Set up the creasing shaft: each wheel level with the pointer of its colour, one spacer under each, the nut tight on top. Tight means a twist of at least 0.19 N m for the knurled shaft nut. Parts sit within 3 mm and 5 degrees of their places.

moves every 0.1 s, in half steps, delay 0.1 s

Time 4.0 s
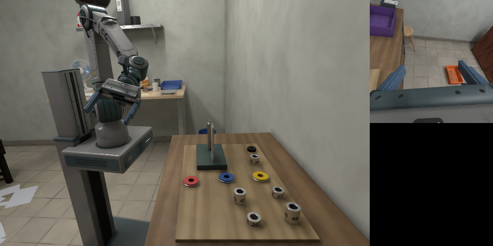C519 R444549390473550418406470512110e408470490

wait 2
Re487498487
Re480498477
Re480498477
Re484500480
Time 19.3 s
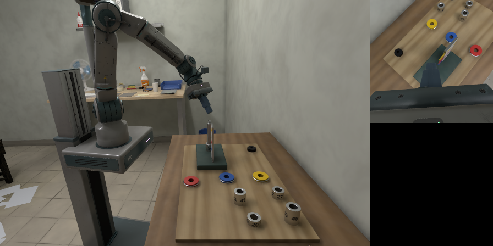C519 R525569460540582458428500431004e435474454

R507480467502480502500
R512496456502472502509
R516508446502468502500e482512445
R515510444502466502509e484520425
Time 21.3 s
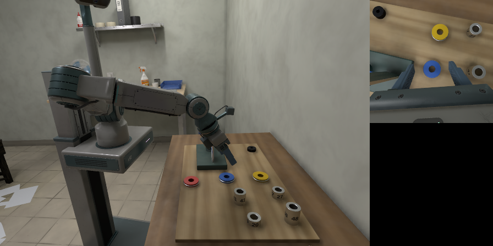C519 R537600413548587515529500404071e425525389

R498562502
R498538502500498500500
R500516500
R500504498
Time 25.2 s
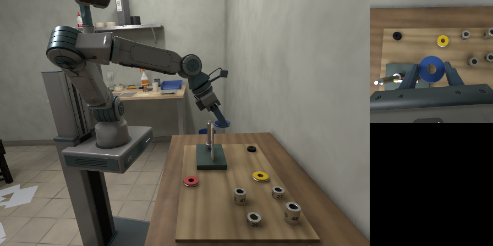C519 R534569427550587501503500400053e421498406

R487492559500538500500
R485496558500538500500
R485502560500538500500
R486510561500538500500
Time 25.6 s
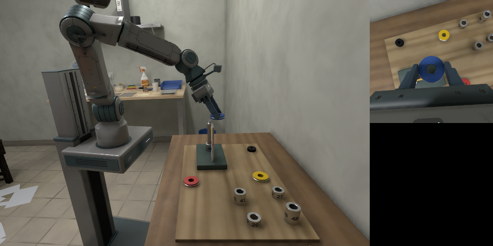C519 R531566440548587487474500403053e424483426

R487516559502538500500e529468582
R485520556502536500500e531478571
R486522554500534500500e534486559
R487522550500532500500e536494543
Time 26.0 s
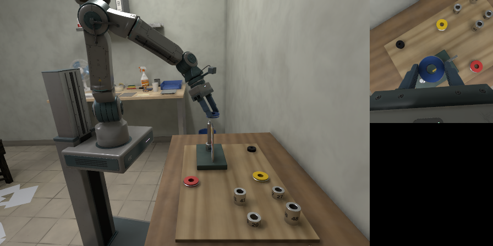C519 R528570452542587475449500414053e430475445

R492516537500524498500e528500523
R494510519500516498500
R496504507
hold
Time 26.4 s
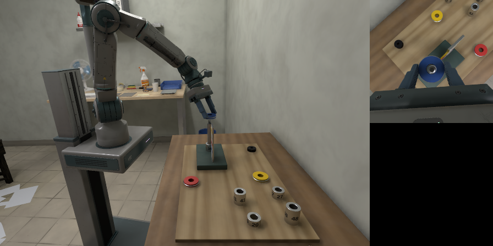C519 R525573460538586467434500425053e435474451

hold
R500500500
R500502500
R500510500
R500518498
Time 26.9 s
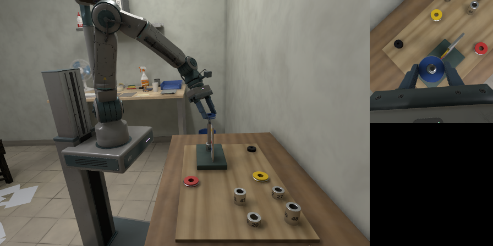C519 R525574461537587467433500426053e436474451

R500524498
R500526500
R500526500
R500528500
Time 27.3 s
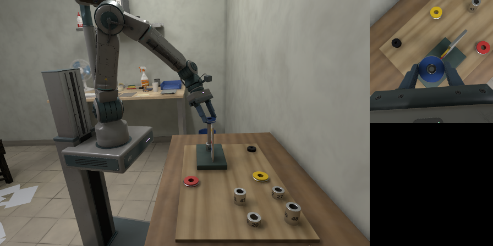C519 R525579460537587467433500426053e439476450

R500540500
R500554500
R500564500
R500568500e555534473
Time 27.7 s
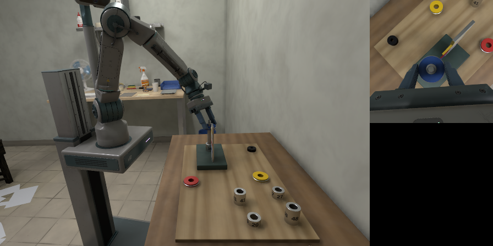C519 R525587460537587467433500426053e445479447

R500564500
R500556500
R500540500
R500526500
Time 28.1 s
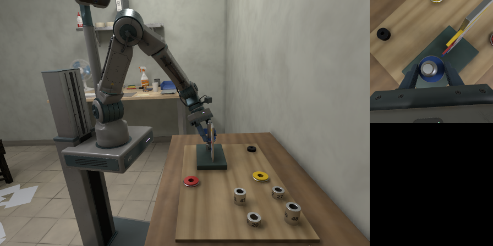C519 R525601460538587467433500425053e456486442

R500510500
hold
hold
R500504500500500500514
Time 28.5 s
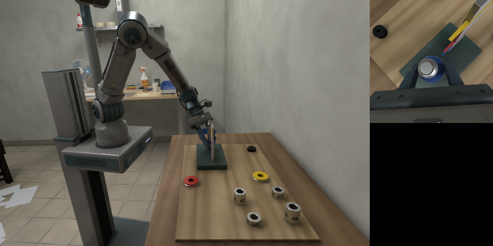C519 R525604460537586466433500426053e459487442

hold
hold
hold
hold
hold
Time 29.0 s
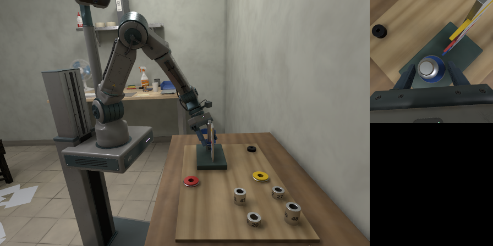C519 R525604460537586466433500425067e459488442

R492492507
R480484514
R463472520
R447464517
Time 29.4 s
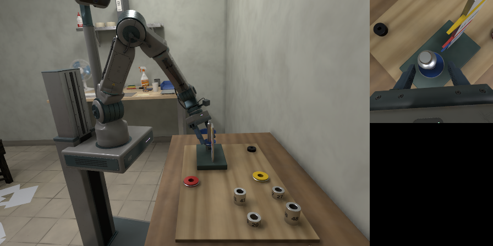C519 R521601463538586467433500425067e455484445

R439464486498500498500e424456530
R439472452498500498497
R444480422498500500500
R451486409
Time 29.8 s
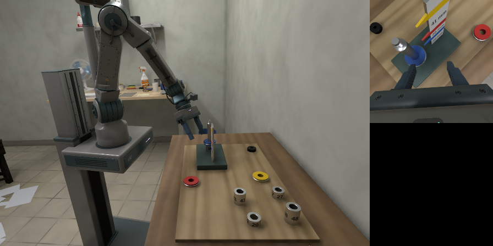C519 R510595457539586466433500425064e442477450

R461490401498500500500
R470492395498500498500
R485496392e475500484
R500500391498498500497e488510452
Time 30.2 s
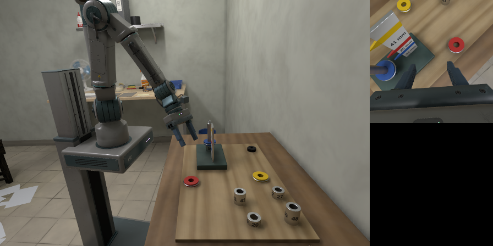C519 R502593435540585465433500425064e428472456

R516504391497498497500e499518432
R529506396e509526422
R544510403e517534416
R555514408498500500500
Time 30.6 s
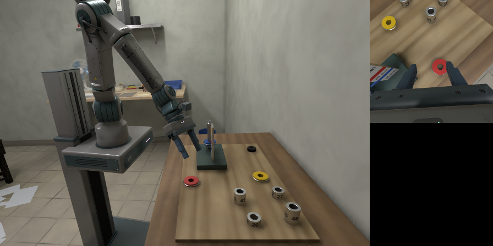C519 R507594413541584464434500425061e428475443

R563514412497500497500
R564514416497500497496
R566514416
R568516417498500498500
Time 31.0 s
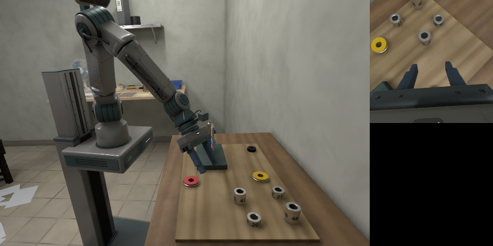C519 R520598394542583463435500424057e434484427

R568516417e532556440
R566514414497500497500e530560441
R566514414e529564445
R565516418498500498497
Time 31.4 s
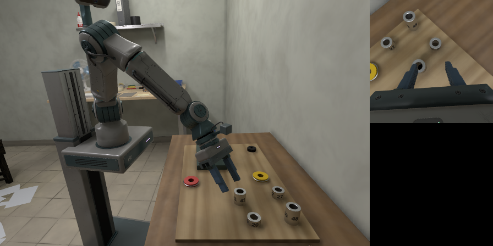C519 R534601375543582462435500424057e441496414

R556524431498500498497
R545532445
R529532470498500498500
R515526489
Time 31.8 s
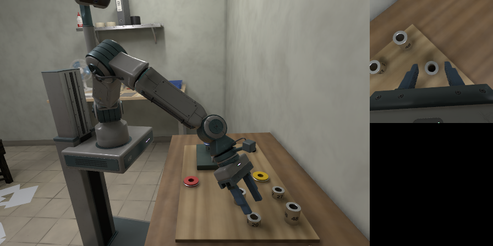C519 R545608361544582462435500424054e447511404

R504514499498500498500
hold
hold
hold
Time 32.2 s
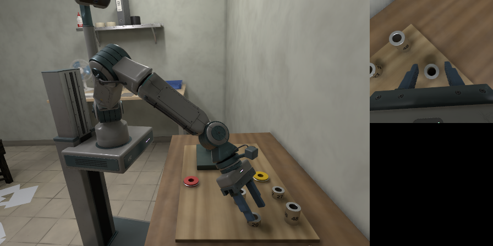C519 R546611360545581462435500424054e450514403

hold
R500506502
R500514502
R500524502
R498530502
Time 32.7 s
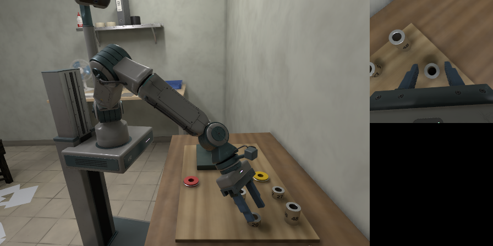C519 R546612361545581462435500424054e450514403

R498528500
R500518500
R500508500
hold
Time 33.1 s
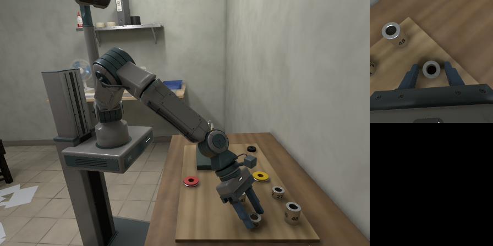C519 R546617361545581462435500424054e452516403

hold
R500500500500500500460
R500500500500500500460
R500500500500500500460
R500500500500500500490
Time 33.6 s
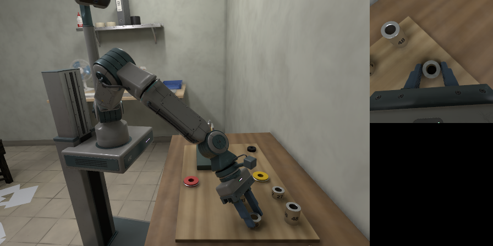C519 R546618361545581462435500424034e452516403

R500500500500500500490
R500500500500500500490
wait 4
R500486500
R499470504
R498446518
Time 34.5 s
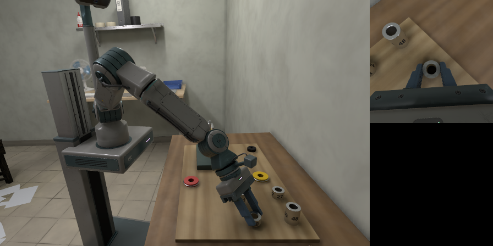C519 R546616361545581462435500424034e452516403

R498430536500502500500
R496430563500504500500e483442537
R493440585
R493446595500502500500
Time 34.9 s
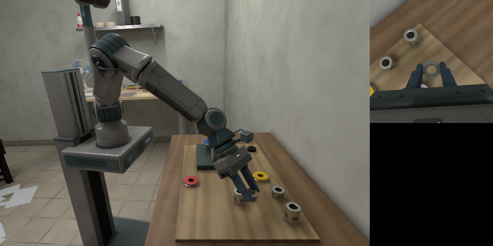C519 R545601373544581461433500425034e448503411

R495446597500502500500
R493448597500504502500
R491448596
R493446597502502500500
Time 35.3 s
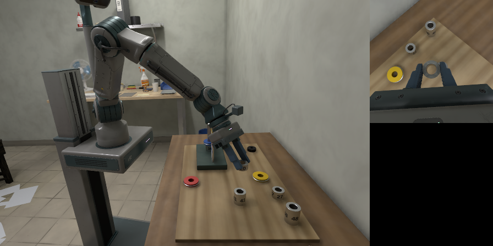C519 R543590392543581459432500427034e447493421

R493446597502502500500e484460552
R495448597500502500500e484464552
R493448595500504500500
R493450597
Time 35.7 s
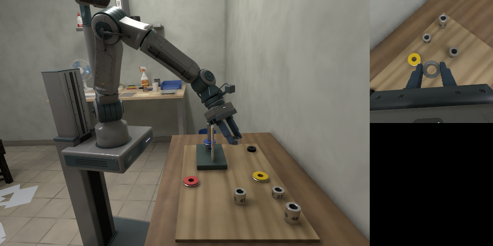C519 R542579412543581459431500428034e444484433

R490452598500502500500
R484460599500504500500
R475472601
R467486603502502500500
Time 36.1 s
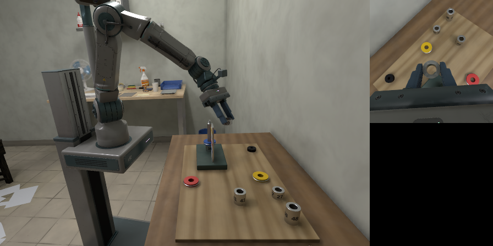C519 R538569437542580458429500430034e439476450

R459502600502502500500
R456514588500504500500e490490537
R456522576
R466522552
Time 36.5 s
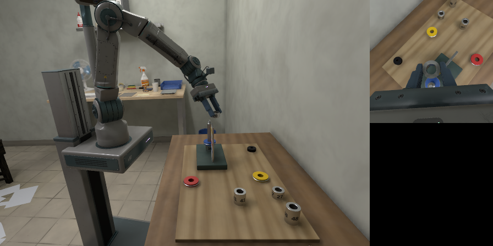C519 R530570454541580457427500431034e436473458

R477516532
R489508514
hold
hold
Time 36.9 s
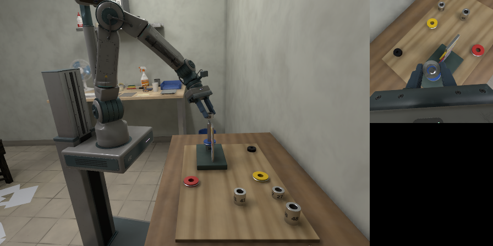C519 R525573460541581457427500431034e436472461

hold
R500508498500502500500
R502518498
R502524498
R500524500
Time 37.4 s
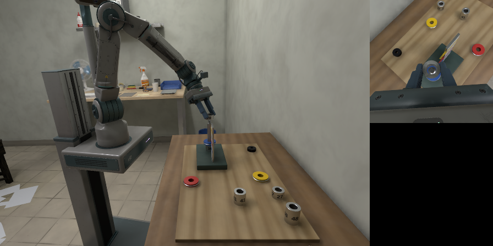C519 R526575460540581457427500432034e438473460

R498524500
R500526500
R500534500
R500548500
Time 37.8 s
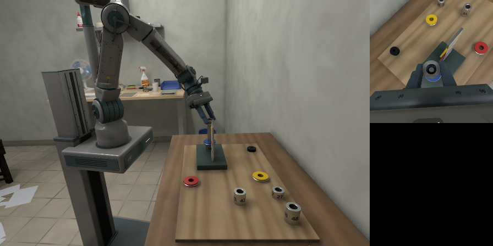C519 R525580460540581456427500432034e442475457

R500558500
R502562498
R502558500
R500548498e542528477
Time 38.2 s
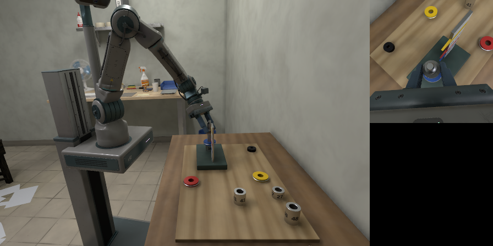C519 R525592460540581457427500432034e452480453

R500534500
R500522500
hold
hold
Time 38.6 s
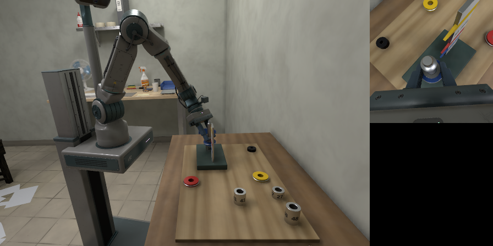C519 R525600460540580456427500432034e459485450

hold
R500504498502500500514
hold
hold
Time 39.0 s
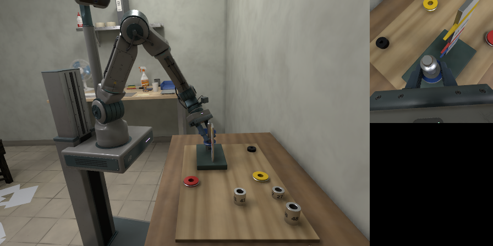C519 R525600460541580456427500432048e459485450

hold
hold
hold
hold
R494494509
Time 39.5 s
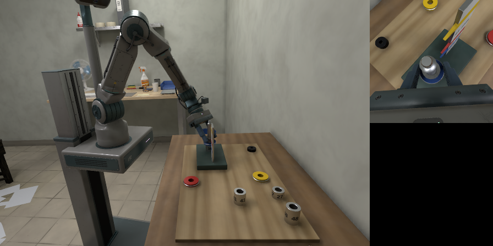C519 R526600460540581457427500432048e459485449

R484486517
R471476530502500502500
R459470536502502502503
R454476521502502502500
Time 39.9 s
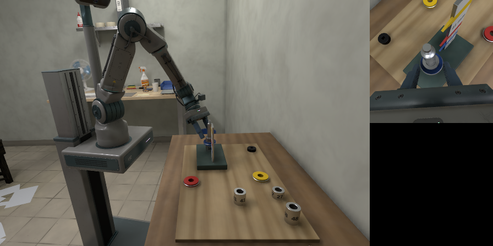C519 R521597464540581457426500432049e456482452

R452490495502502502504
R449508460
R449520433502502502505e461488489
R455524416503502503500e468492478
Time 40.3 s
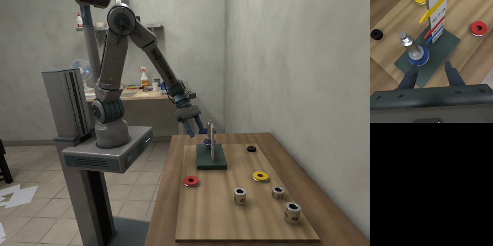C519 R510596461538582457426500433060e446477457

R463524408503502503504e473496474
R476522405502504502500
R487520401502504502503
R494518398
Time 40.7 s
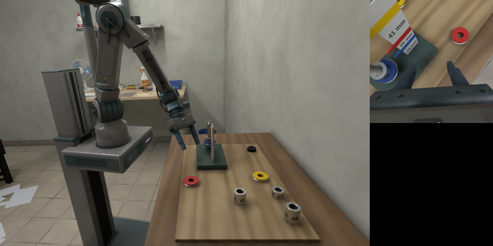C519 R504601441536584458424500435067e441476451

R498516397502502500503
R500514400502502502500
R501518404502502502500e491520447
R500526418502502502500e499526440
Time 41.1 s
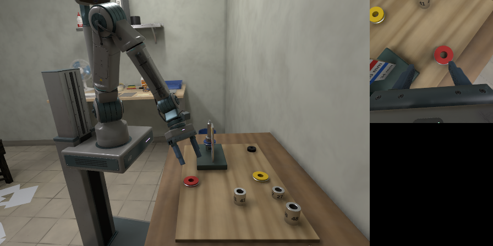C519 R504605419534585459423500436070e439478442

R500534436502504500500
R502534466
R501528488500502500503
R500514498
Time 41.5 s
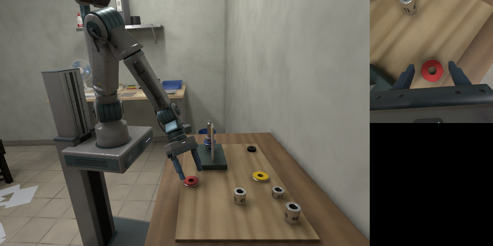C519 R504612408533586460422500437071e440485430

hold
hold
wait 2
R497512503
R497522505
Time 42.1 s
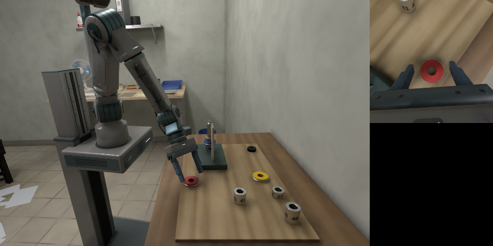C519 R504613408533586460422500437073e441486428

R497526503
R500522502
R500514502
hold
